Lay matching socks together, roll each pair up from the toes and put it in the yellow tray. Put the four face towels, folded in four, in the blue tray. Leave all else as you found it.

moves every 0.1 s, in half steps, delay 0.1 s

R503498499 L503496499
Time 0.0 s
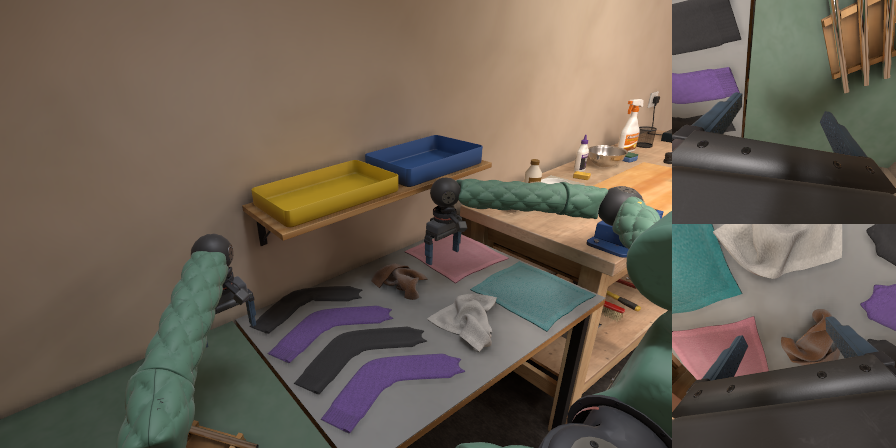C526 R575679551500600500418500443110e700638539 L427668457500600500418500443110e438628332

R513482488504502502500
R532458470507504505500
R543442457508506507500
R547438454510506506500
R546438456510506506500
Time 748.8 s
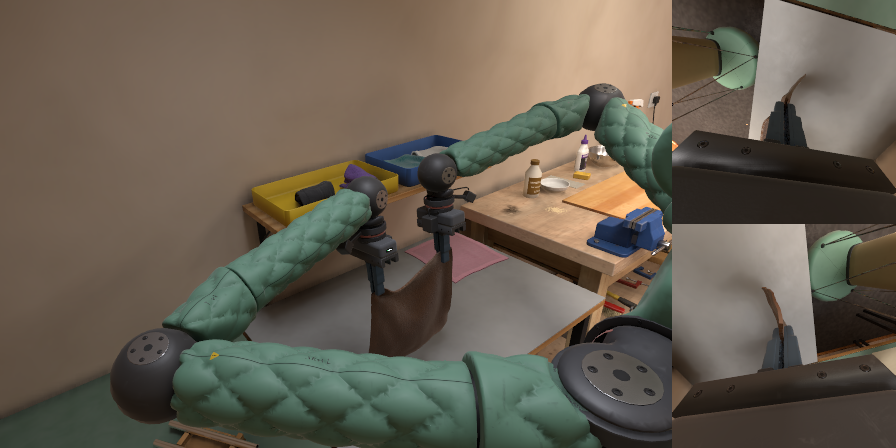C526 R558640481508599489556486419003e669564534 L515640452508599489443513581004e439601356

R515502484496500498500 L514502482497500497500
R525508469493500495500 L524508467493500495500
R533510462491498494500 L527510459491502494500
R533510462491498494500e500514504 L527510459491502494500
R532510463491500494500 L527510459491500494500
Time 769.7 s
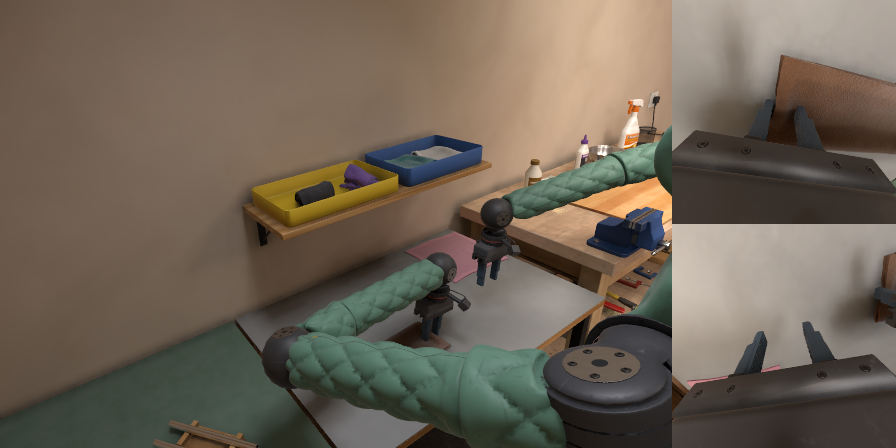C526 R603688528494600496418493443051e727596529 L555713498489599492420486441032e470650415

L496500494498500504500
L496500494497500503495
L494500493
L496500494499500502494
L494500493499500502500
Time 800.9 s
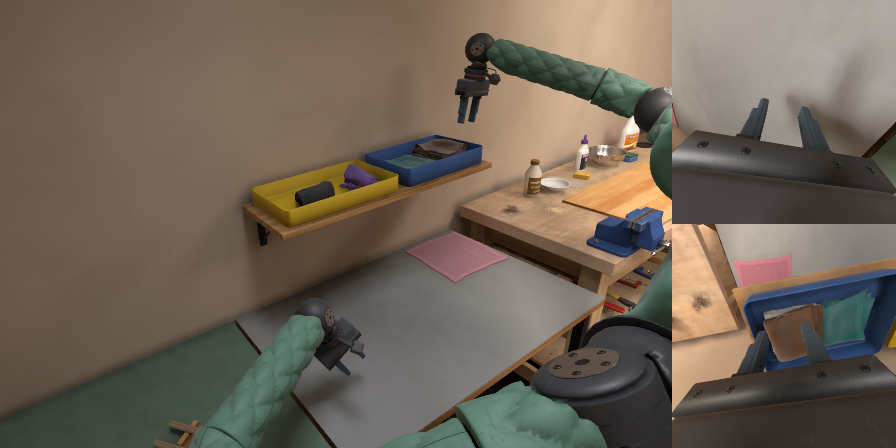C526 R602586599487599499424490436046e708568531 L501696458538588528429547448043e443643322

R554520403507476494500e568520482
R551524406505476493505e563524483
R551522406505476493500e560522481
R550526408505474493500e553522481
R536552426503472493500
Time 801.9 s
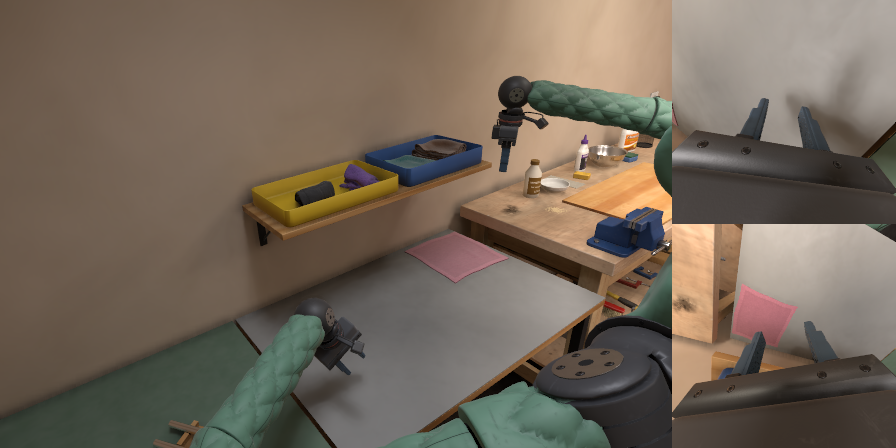C526 R621615563497600502464501407056e739583521 L501696458538588528429547448043e443643322

R509596463498466495500e506530502
R506594468500468496500
R500596485499468497500
R491600501498470499500
R486600507500470500500e481526516
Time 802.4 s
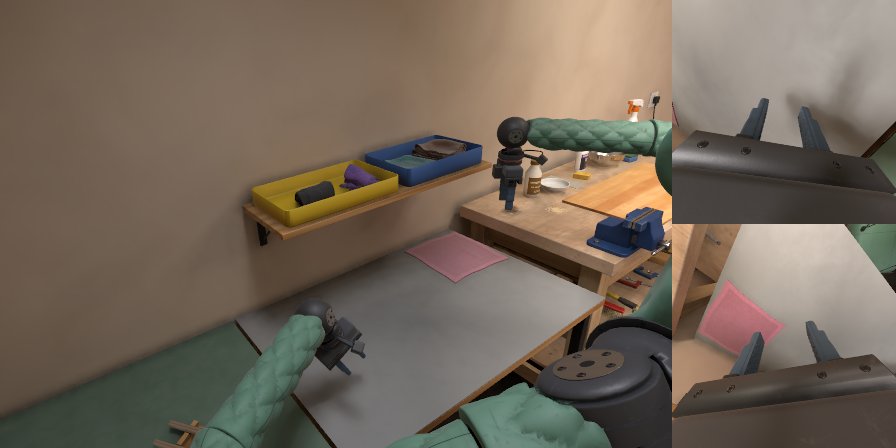C526 R622641557500600500494500400060e743591520 L501696458538588528429547448043e443643322

R486602507500470500500e478524517
R488596508502470501500e474524517
R488600508502470501500e471526518
R486598507501470503500e471528518
R485600509499470502500e466528521
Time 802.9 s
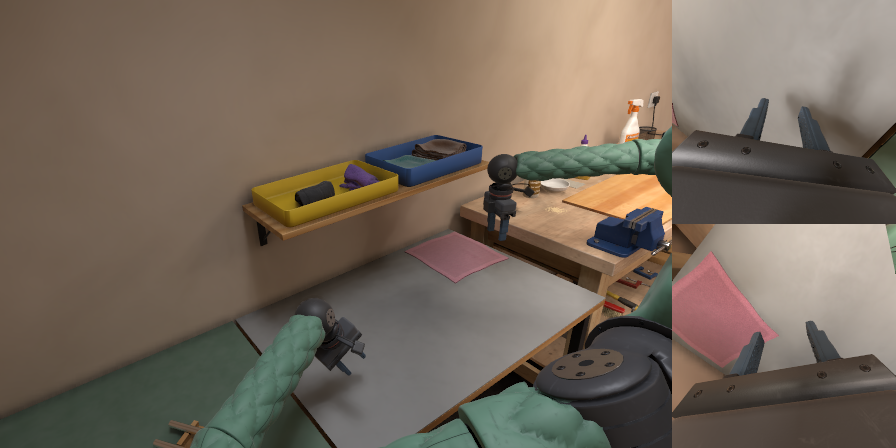C526 R618669559500600500521500402060e739598523 L501696458538588528429547448043e443643322

R487600510500470500500e466530521
R487596512502472501500e461530521
R477576525502478501500
R467552543500486500500
R459540553500490500500
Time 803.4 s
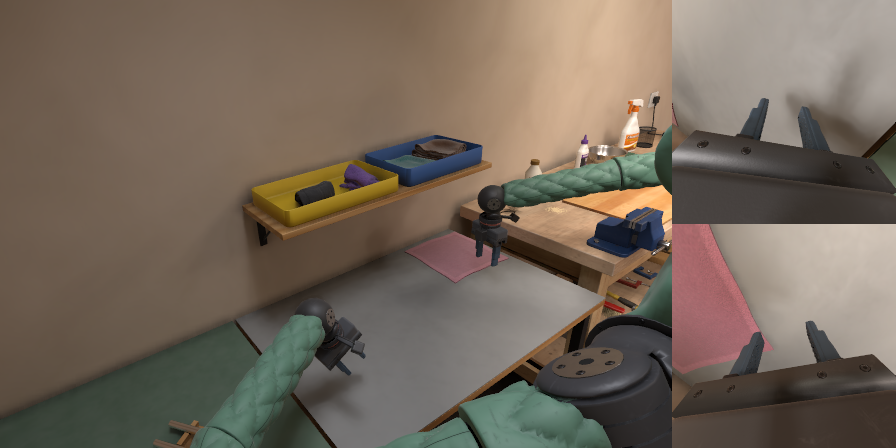C526 R613693565500600500544500410060e732605528 L501696458538588528429547448043e443643322

R462538551502492501500
R463536550502492501500e430514528
R462536551502492501500
R455536562
R454532565502498501500
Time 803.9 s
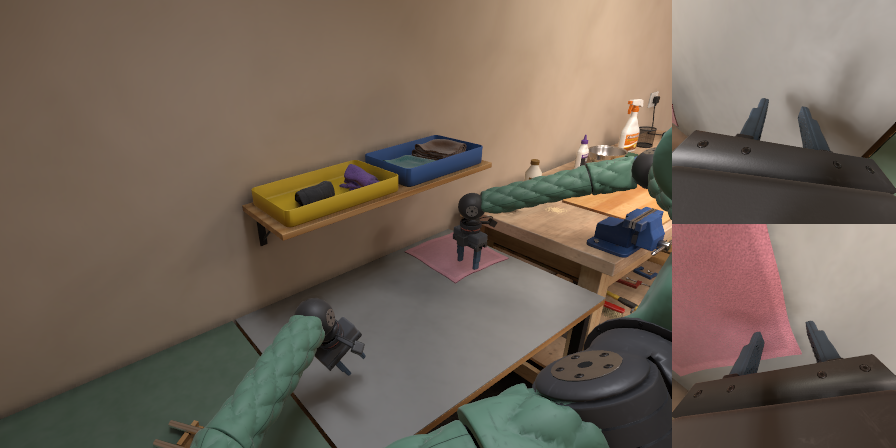C526 R603705580500600499551500414060e716609534 L501696458538588528429547448043e443644322

R469520544
R490506513
hold
hold
hold
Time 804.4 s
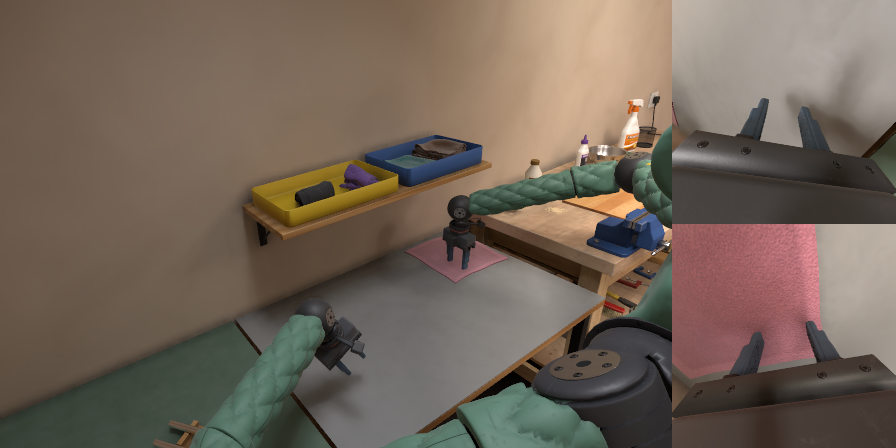C526 R597709587500600500551500414060e707612537 L501696458538588528429547448043e443643322

hold
R499498502
R498500504
hold
hold
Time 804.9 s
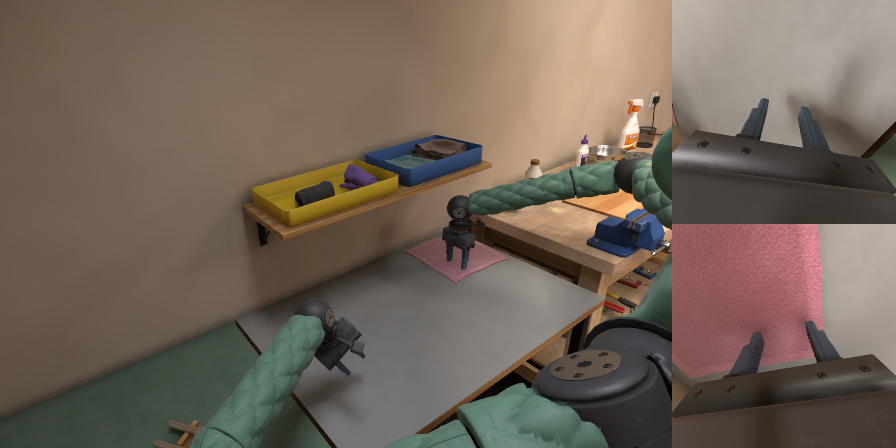C526 R597709588500600500551500414060e706612537 L501696458538588528429547448043e443644322

hold
R503506499
R503516499e479508504
R501520498
R499516497
R495512485 L495496496499504502500
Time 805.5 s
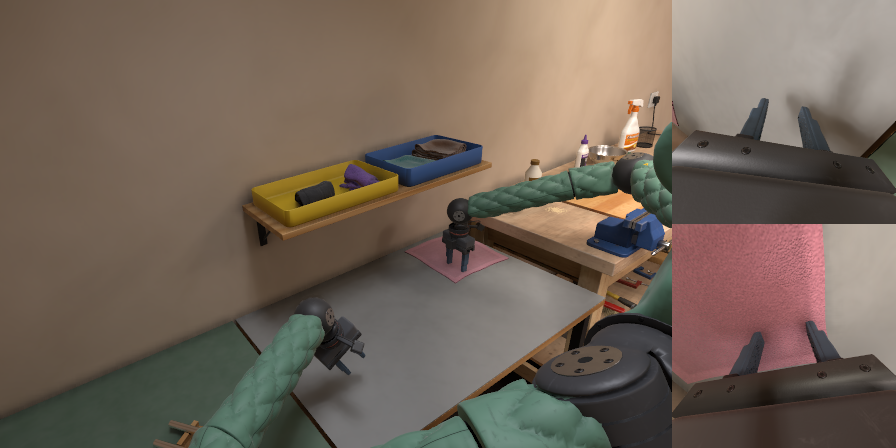C526 R597713588500600500551500414060e706613537 L501696458538588528429547448043e443642322

R488502476 L487488495498508504497
R484502470 L484486496498510504500
R482502465 L482488497497512503500
R472502447 L477492497497520507500
R460502430e467500508 L470494501498530510500
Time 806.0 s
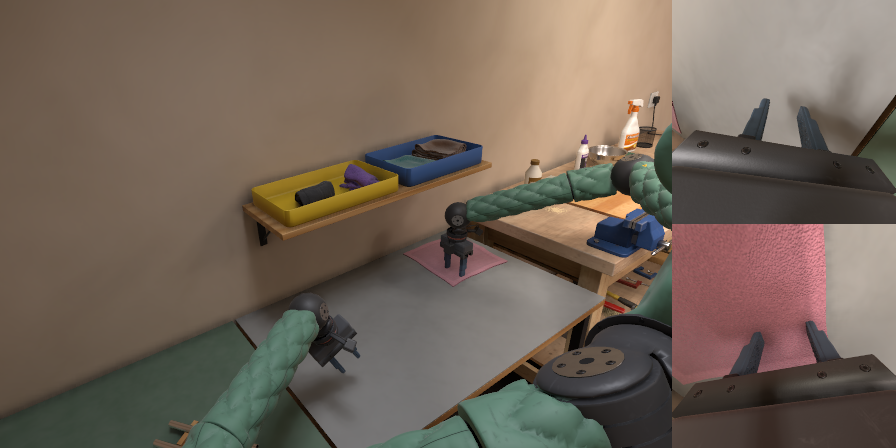C526 R593713582500600500551500414059e705614537 L497694457537590523423544453040e442641323

R451502420500498500500 L467496502500536511500
R450502417 L467498502500536511500
R451502418 L468496500499534513500
R451502418497498501500e451508508 L468496500497534512500
R454502421 L468496500497534512500
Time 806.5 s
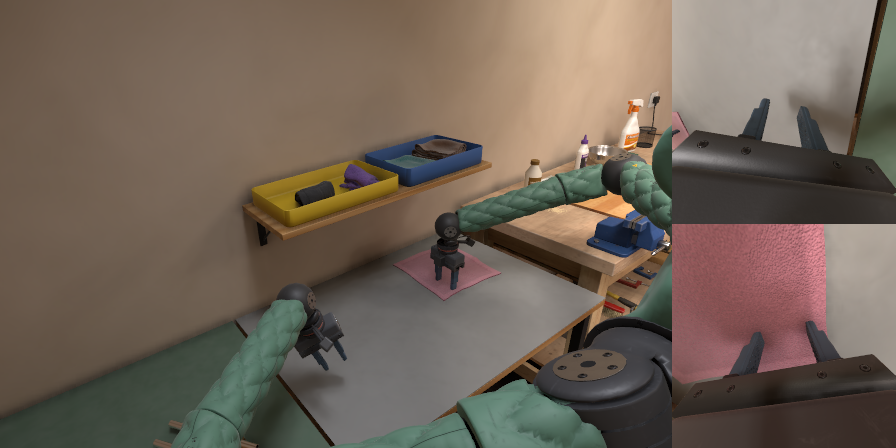C526 R581713562500600501552500414059e698613539 L488694458534594511409535480040e441641328

R453502418500498500500 L466496504499536513500
R453502418500498500500 L468496504499534513500
R453502420e441512506 L467496502499534513500
R453502420e439510506 L465496501499534513500
R451502418499498502500e438508505 L465496501499534513500
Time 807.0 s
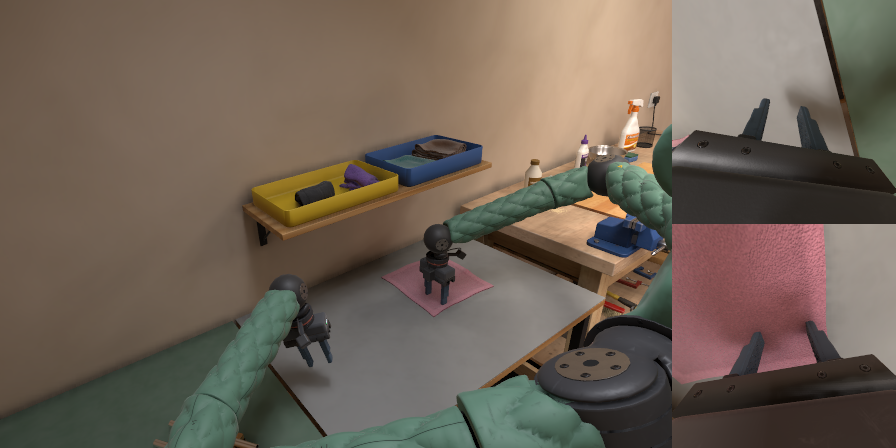C526 R568713542500600500553500415059e688614540 L479694459525597501404525510040e441639333

R452502416 L466496504497534512500
R456502422 L469496502497534512500
R474502453500498500500 L482494501499520508500
R491502479 L496496500
L503496499
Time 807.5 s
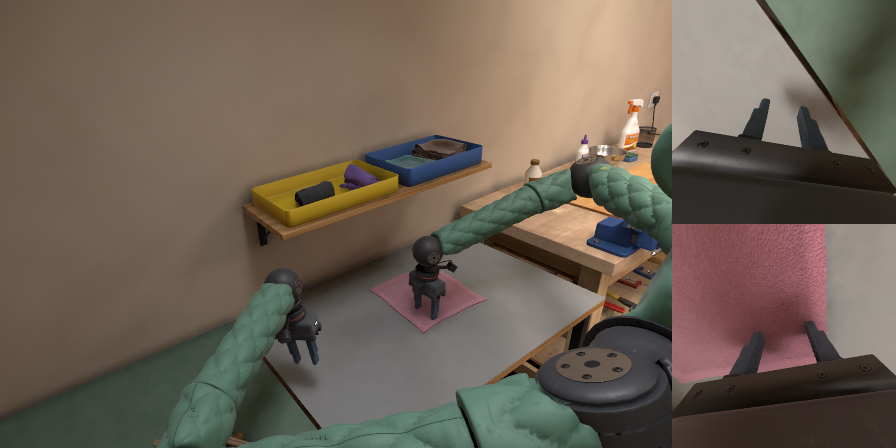C526 R558713526500600501554500416059e676615541 L471694459517598494407517534040e440637338

L503496499500500500500
hold
R499502493 L502498501500502500500
R483502467 L496500505503508503500e500498517
R466502441 L490502509504516506500
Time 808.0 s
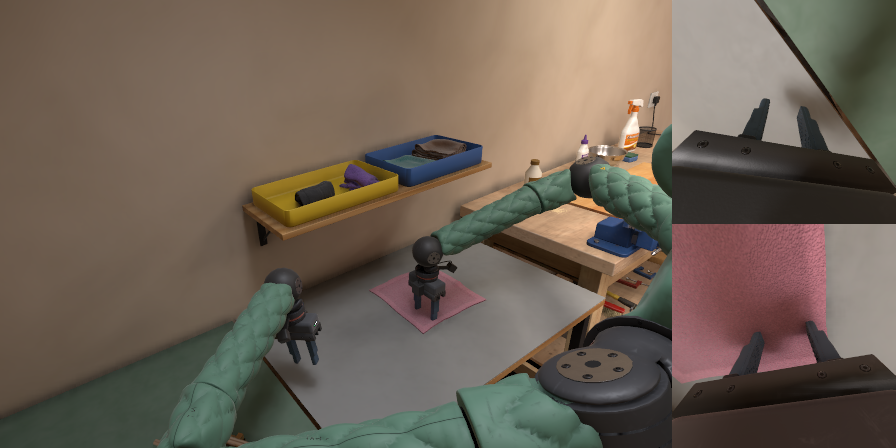C526 R557713525500600500554500416059e676615541 L471694460516598494408517535040e440637338

R455502425500498500500e432512498 L485502511504520506500
R453502425e428508497 L484500513504520506500
R455502424500498500500e427512494 L486500514504520506500
R455502424499496502500e428514492 L488502513504520506500
R457502426 L488502513504520506500
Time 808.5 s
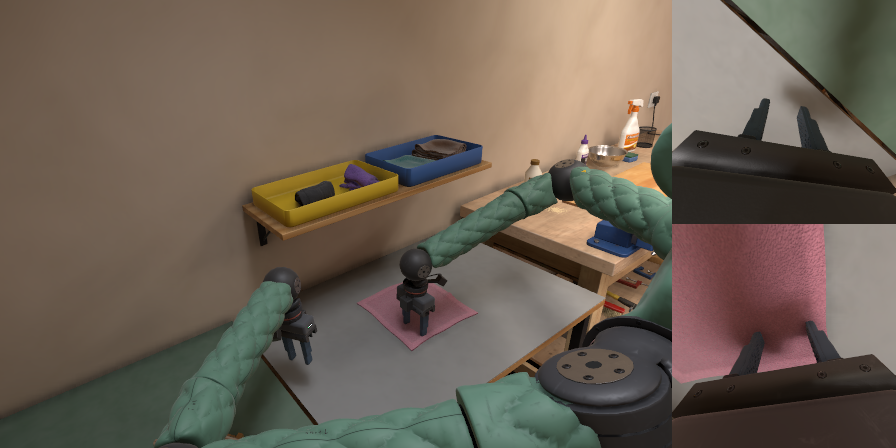C526 R545713507500600501555500417059e661616541 L466695463510599496415511552040e440636340

R457500426 L487502512504520506500
R454502423500498500500 L487500512504520506500
R455502425 L485502511504520506500
R454500423e421514481 L487502512504520506500
R455500424499498502500e424512480 L486502514504520506500
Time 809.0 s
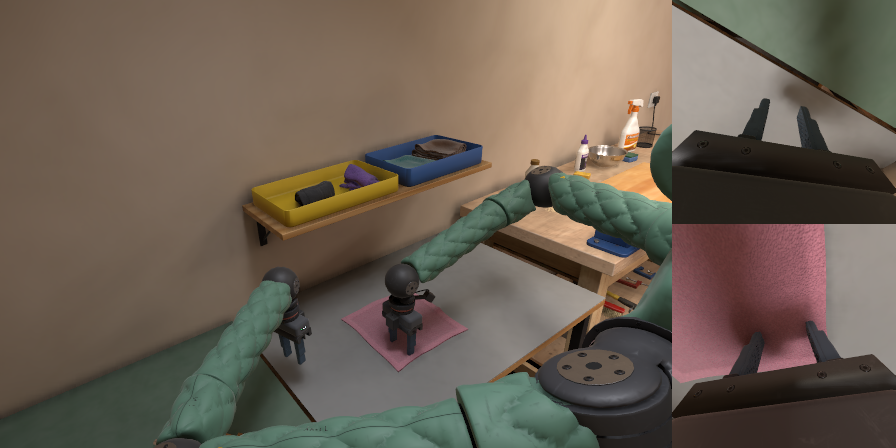C526 R533713488500600501557500418059e644618538 L462697466505600498426505567040e440636342

R455500425499496502500 L486500514504520506500
R458500429 L488500513504518506500
R467502443500498500500 L494498510504514506500
R477502461 L500500506501510503500
R482500469 L501500507500508500500
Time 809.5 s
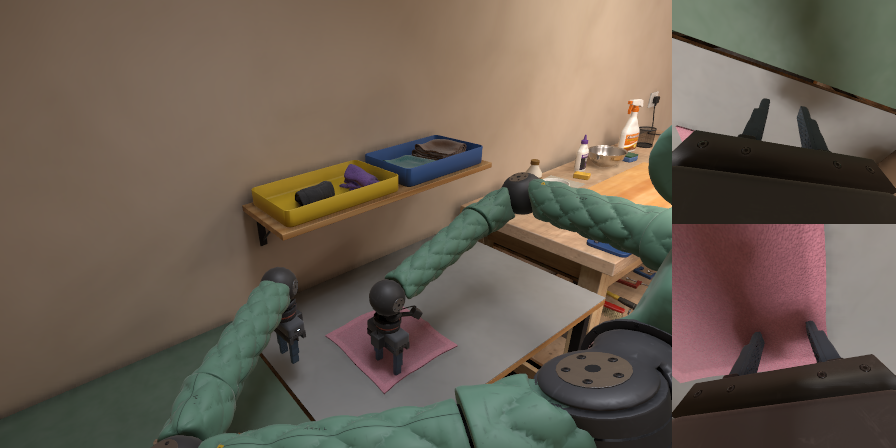C526 R522713472500600501559500419059e627620533 L459698469500600501437500578040e440637344

R486496475499498502500 L503500508500506500500e503502519
R494476489 L503500510500508500500e502498520
R501456509500500500497 L502500512500508500500e502502520
R508462538 L514502519
R513478564498500499494 L526502526500502500500
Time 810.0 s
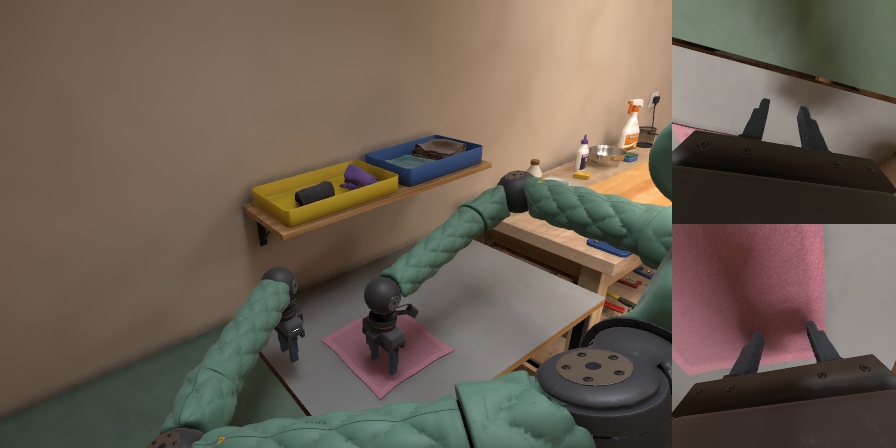C526 R519708470500600500559500419056e623618532 L459699472501600500442500582040e440636346

R513488579496502498500 L530502532498502499500
R513488581498502499497e534496512 L530502532
R512490576498500499500e529494509 L529502529498500499500
R510488575498500499496 L532502528
R511488574498502499500 L531502530498498499500
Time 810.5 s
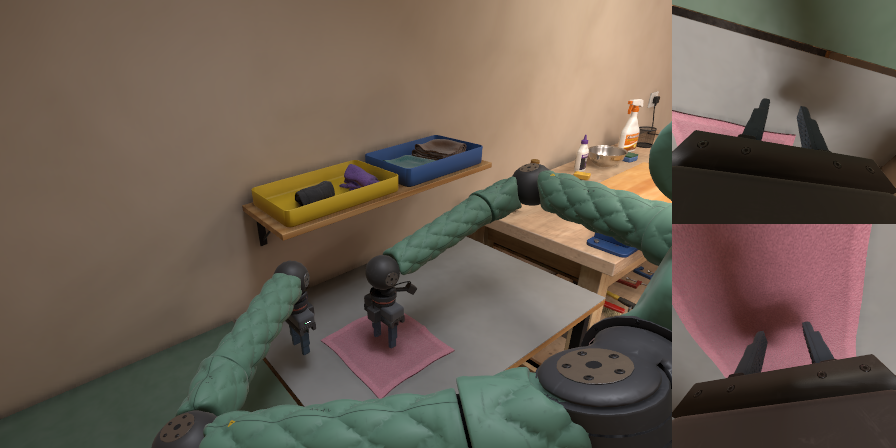C526 R522705490501600498559498419046e634615536 L466700480502600499443502582040e442638355

R513488579498502499497 L532502532498500499500
R514492577 L530502532498500499500
R511490578499502497497e516498504 L531502530498500499500
R511488578 L531502530498500499500e514508551
R511488569 L528502527498500499500
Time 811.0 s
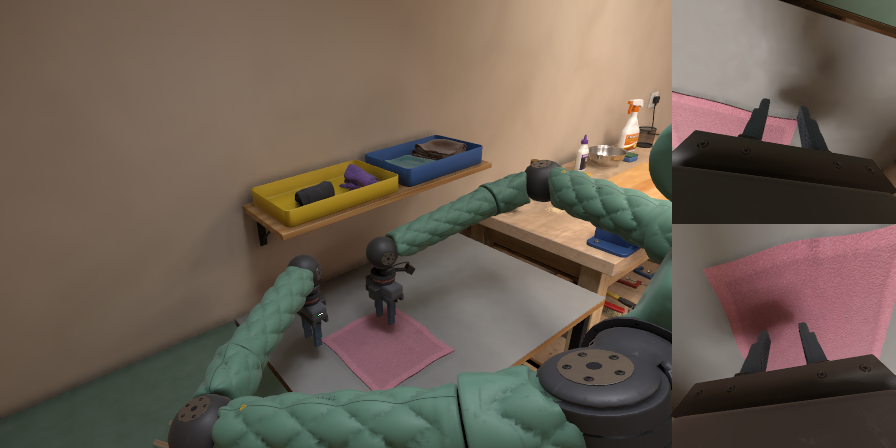C526 R525703511503600496557495418041e643614538 L474702489503600497443504582040e444641366

R510492545 L518498518
R505498515500500500500
hold
hold
hold
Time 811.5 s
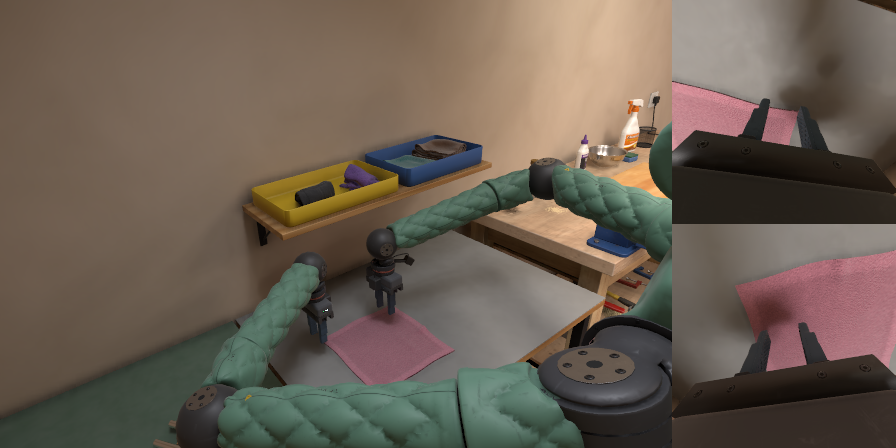C526 R526702519503600496557495418041e646613539 L477702492503600496443505582040e446641371

hold
hold
R504498500
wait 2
R503496499
hold
R505504515498502499500 L511504511
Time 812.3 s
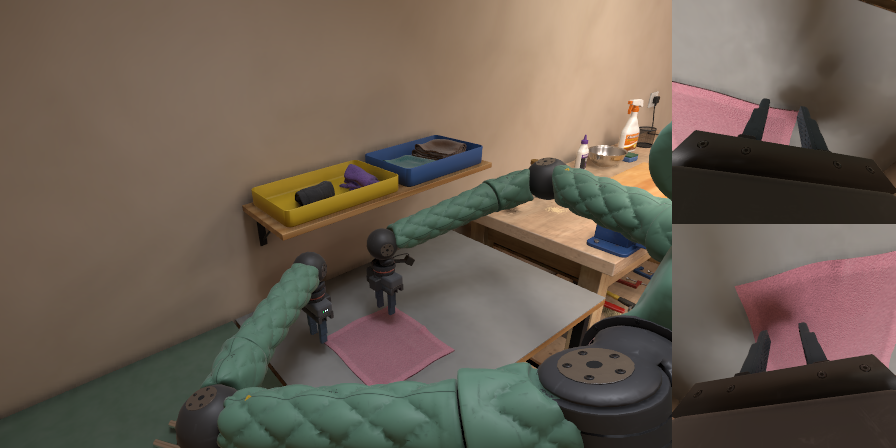C526 R526702519503600496557495418041e646613539 L477702492503600496443505582040e446641371

R508516540496504498500 L526516532499502497500
R510526560496504498500 L538526550497504497500
R509530568496504498500 L543528559494506498500
R508528555 L533526546
R505522526500502500500 L516520519
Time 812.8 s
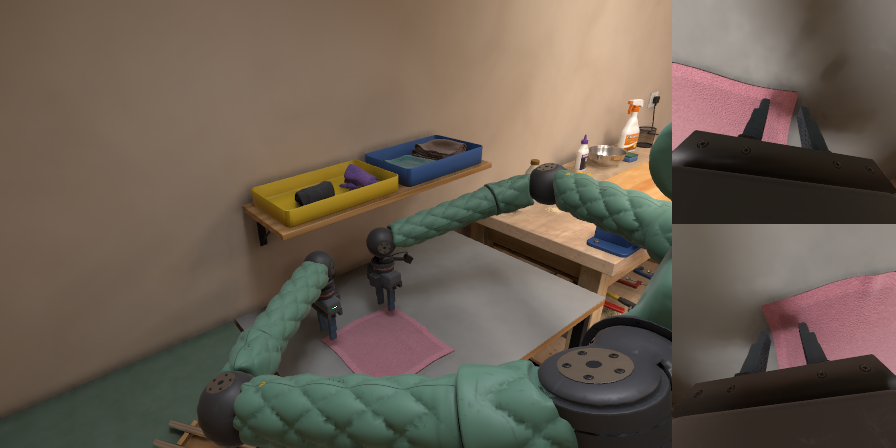C526 R528708531504600493555491417041e647617539 L484708502505600493446508583040e450645382

R501518503 L504518500
R500516496 L502518496
R502514496500500500495 L501514498501500498495
R503508497496500498500 L503506499499500497500
R504502495496500498494 L503500497496500498494
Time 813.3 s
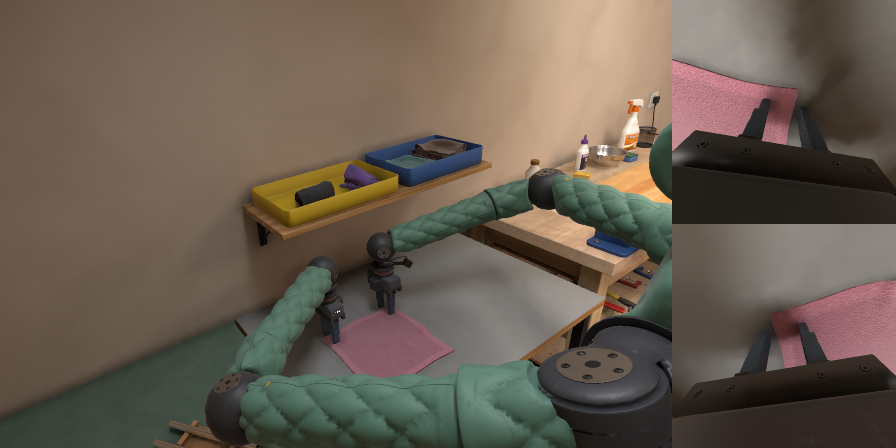C526 R528713533505600492554491416038e647620539 L485713503506600493446509583036e452648384

R506500496497500497496e484506496 L506500496496500498496
R507500494497500497494 L507502494496500498494
R505500493496500498495 L507502494497500497500
R505500493496500498494 L506502491495500496494
R505500493494500498500 L507502492
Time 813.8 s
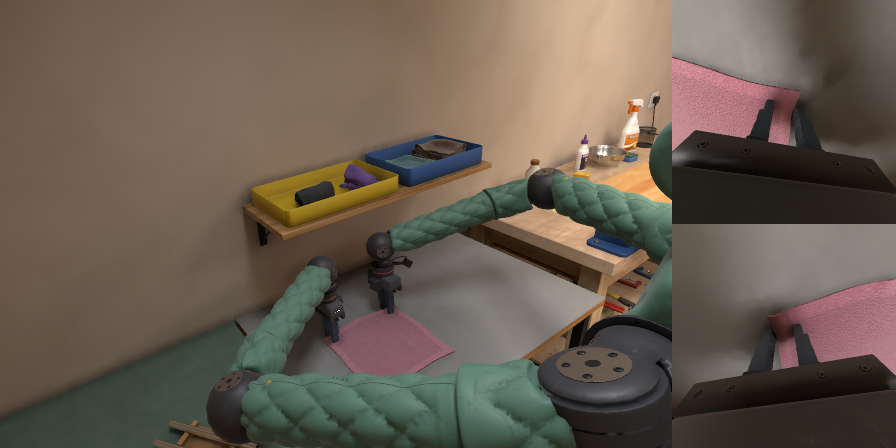C526 R529713532506599490554488417024e647620538 L485713503507599491446512583023e452648385

R505500493497500497494 L506502491496500498495
R507502492 L507502492496500498500
R506500491498500499494 L506500491496500498495
R507500492 L506500491
R505500493498500499497 L506500491499500497496
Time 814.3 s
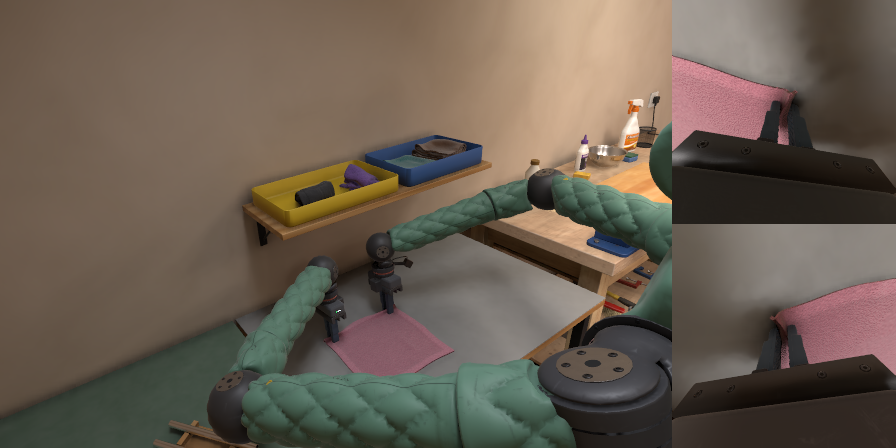C526 R529713531508599488554485417012e647620538 L486713501508599488446515583014e453648385

R507500494 L506500491
R505498493498500499497 L505500493500500500497
R505498493 L504500495
L504500495
hold
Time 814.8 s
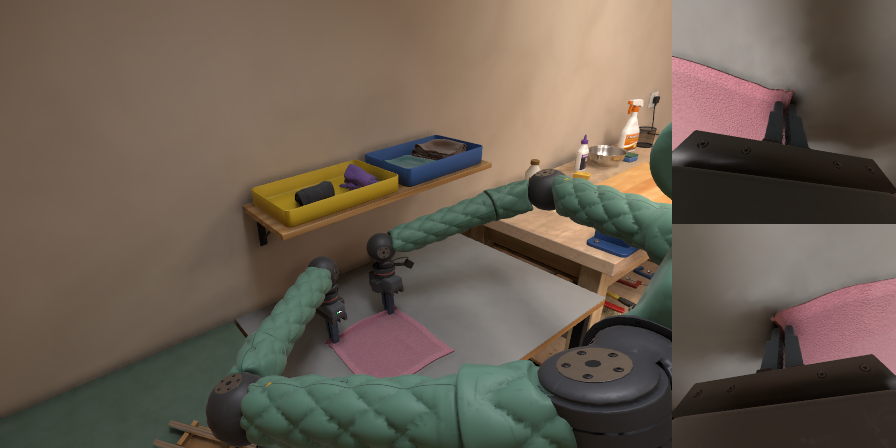C526 R530713529508599487554484417005e647621538 L487713500509599488446515583006e452648384

R503498499500500500497 L503500497500500500497
L503500499500500500504
L503500499500500500504
R503500499502500501504
hold
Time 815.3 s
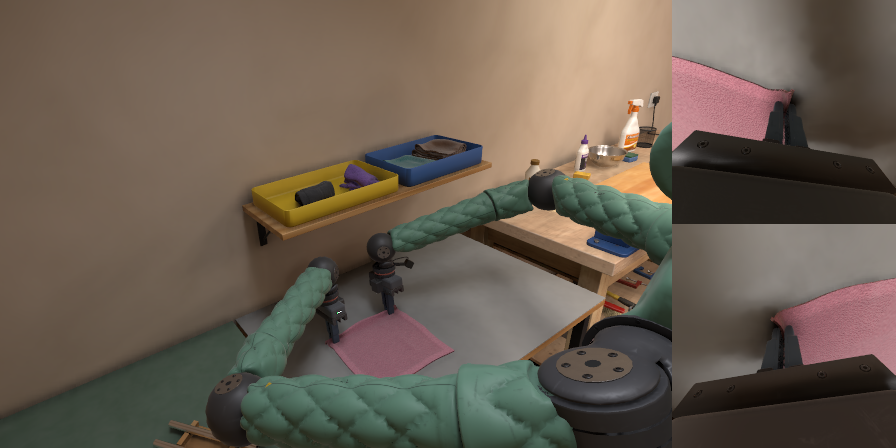C526 R530713529508599486554484417004e647621539 L487713500509599487446515583005e452648384

hold
hold
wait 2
R506484496504500502500 L504484495504500502500e500492506
R508470490507500505500 L508470490507500505500
R509460489509500506500 L509460489509500506500
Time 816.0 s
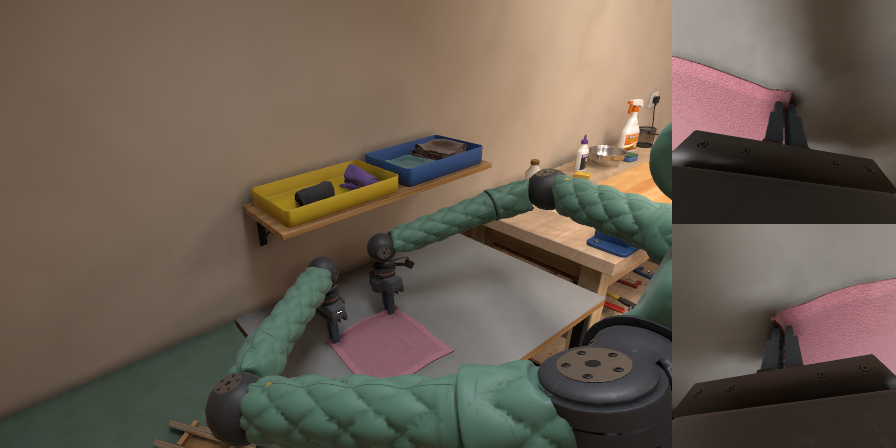C526 R530712529508599488554486417004e648620539 L487713500508599488446515583005e452647384

R509458489507500505500 L509460489509500506500
R509460489507500505500e504484502 L506458490509500506500
R509462489509500506500e504482502 L509462489509500506500
R511464483513500510500e512482503 L513464484512500507500
R516466476517500511500e520478504 L516466476517500511500
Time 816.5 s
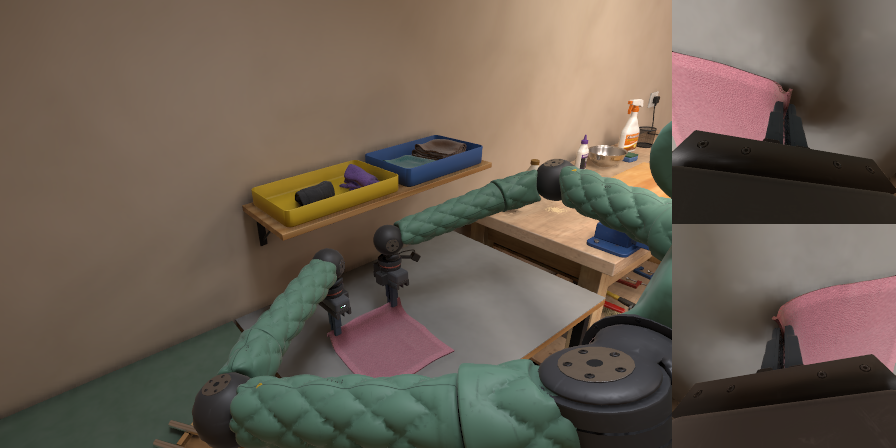C526 R532703526503600495554494416004e653613540 L489703497503600496446505584005e449643379

R519468473521500513500 L518466473520500515500
R519464475521500513500 L518466473520500515500
R517466474521500513500 L519466473519500512500
R519468473519500512500 L519468473519500512500
R520478472517500511500 L520476472519500512500
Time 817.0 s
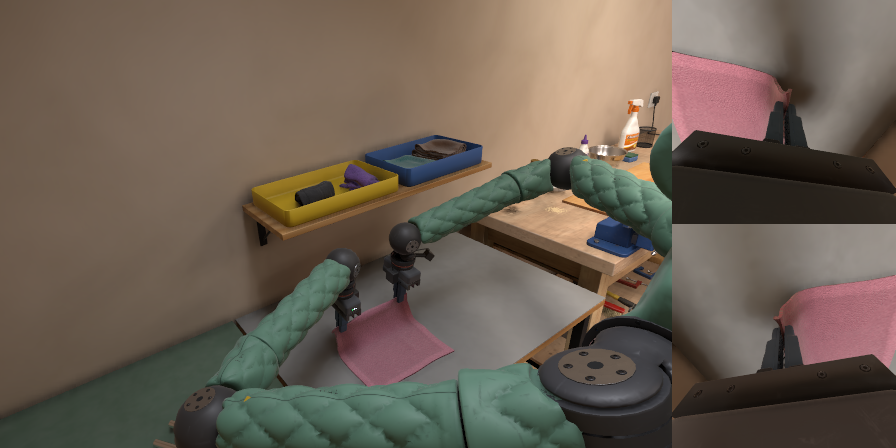C526 R536694520492599513554515417004e660606541 L493695490492599513446485583005e445641369

R524484469517500511500 L522484468519500512500
R524486467519500512500 L524486467517500511500
R524484467519500512500 L525486465517500511500
R524486467517500511500e508498501 L524486467517500511500
R523488464517500511500e504498500 L522488466517500511500e497498475
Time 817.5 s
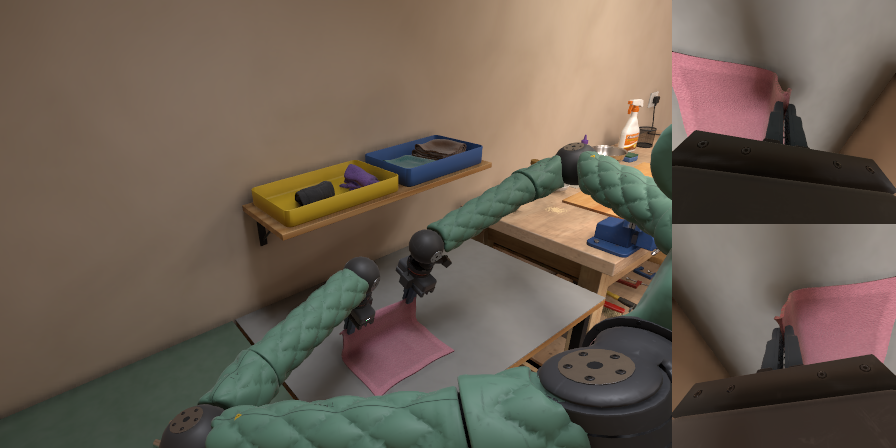C526 R542690512481594529551534421004e665604541 L499690482482594529449466579005e443640359

R523496464517500511500e500508500 L524496467517500511500e499504476
R525506465517500511500e499514502 L524506467517500511500
R524514467517500511500 L522514466516500513500e503524476
R522512466519500512500 L522512466518500514500e503526476
R524516467517500511500 L524514467517500511500
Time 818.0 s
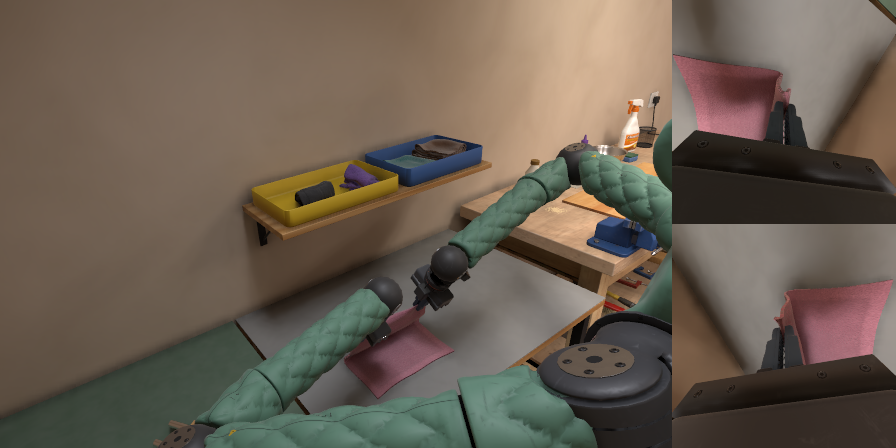C526 R547690503472586543546551428004e666605541 L504690473473586543453449572005e442641350

R521506470517500511500 L521506470517500511500
R515506480510500506500 L516506481
R507502492
Re497494501
L502498501502500501500
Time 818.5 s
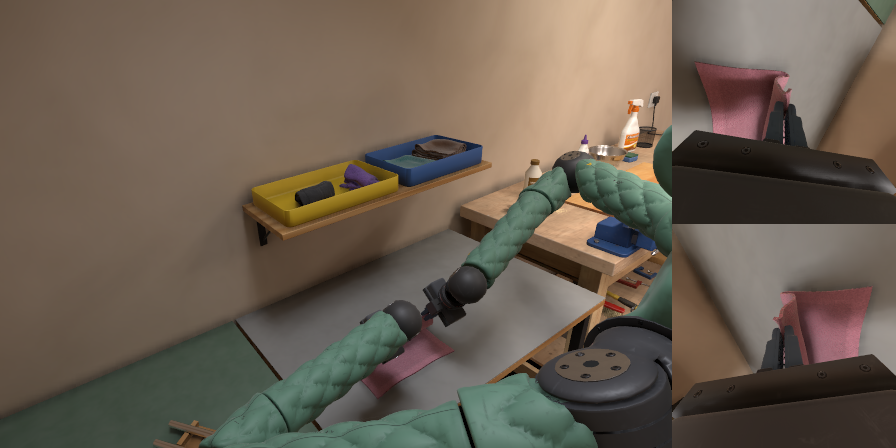C526 R551693497466579552543562434004e664610541 L508693467467579552457439566005e443646346

hold
hold
hold
hold
hold
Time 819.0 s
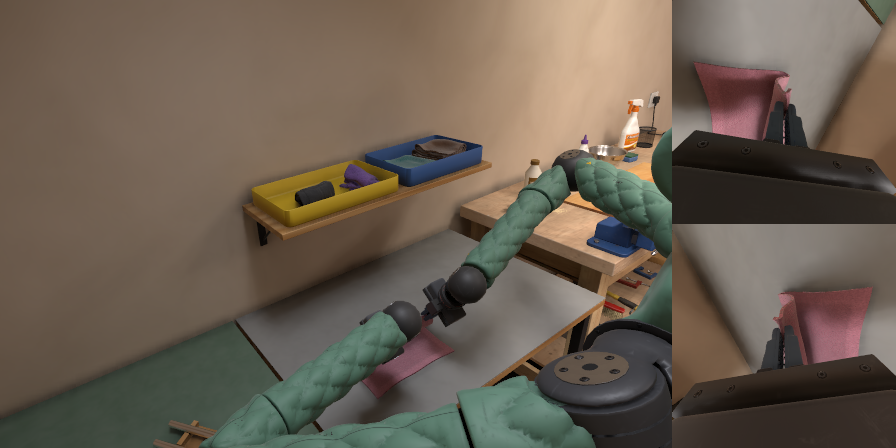C526 R551693497466579551543561434004e664609541 L508693467467578552457438566005e443647345

hold
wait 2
R508506490505500504500 L510506491505500504500
R515518480510500506500 L516518481509500506500
R519524475512500507500 L519524475510500506500
R517522474512500507500 L519524475511500509500
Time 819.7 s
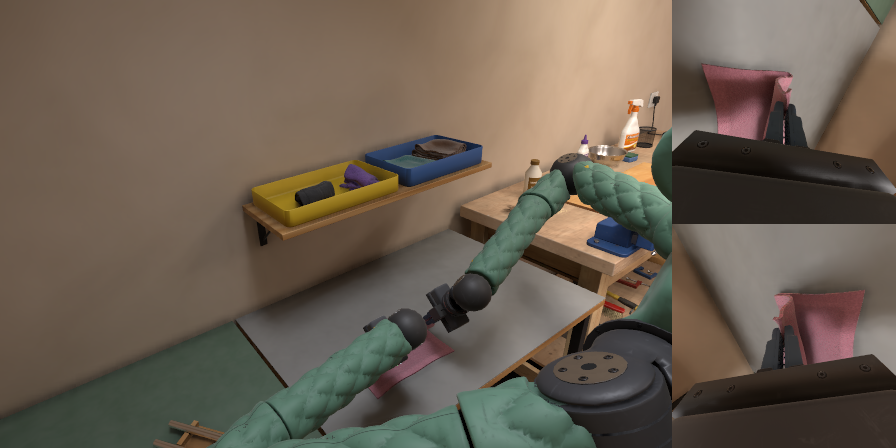C526 R553696494464576555541565436004e663611541 L510696465465576555458435563005e443649344

R517522474512500507500 L518522477511500509500
R516522476510500506500 L518522477510500506500
R516524483509500506500 L514524482509500506500
R512524487507500505500e488522497 L510522487507500505500
R511524489507500505500 L509522489507500505500
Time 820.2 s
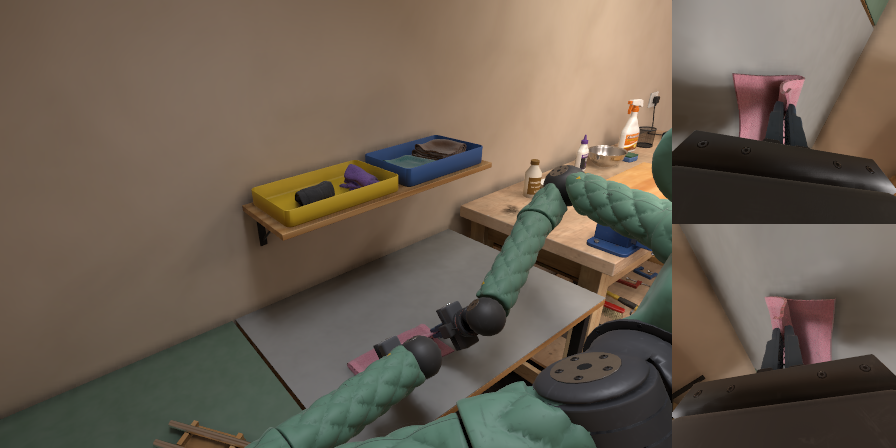C526 R557702489460569561537573443004e659620540 L514703460461568561462427557005e445655339

R509522489505500504500 L510522487507500505500
R510524487505500504500 L512522487505500504500
R509520489505500504500 L511520489505500504500
R507514492 L507514494e502506501
R503502497502500501500 L503504497
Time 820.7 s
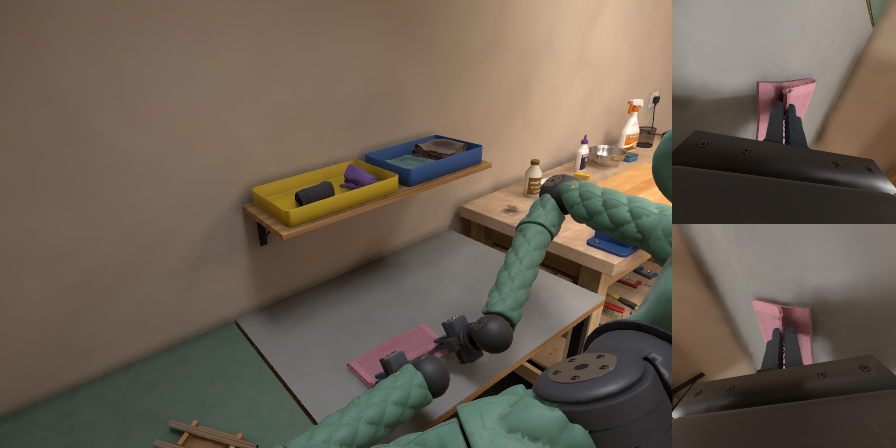C526 R558709486458565564535576446004e657626540 L515709457458564565465423554005e447660337

hold
hold
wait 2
R502496501500500500510 L502496501500500500510
R501494503500500500509 L501494503500500500509
R500494504 L498492504
